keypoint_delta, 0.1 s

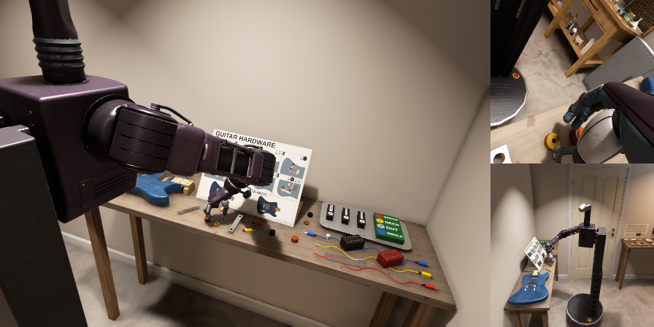R -60 616 809, 0 100 0, -98 0 -20, 29, tips 13 18 105, 20 60 105, 5 60 105, -8 33 55, -18 32 50. Base. Camera 657, 3 44 90, 100 -7 0

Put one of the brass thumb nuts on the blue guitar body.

R500517500504500502495500500t500499500i500500500m500500500r500500501l500500500 B500500500
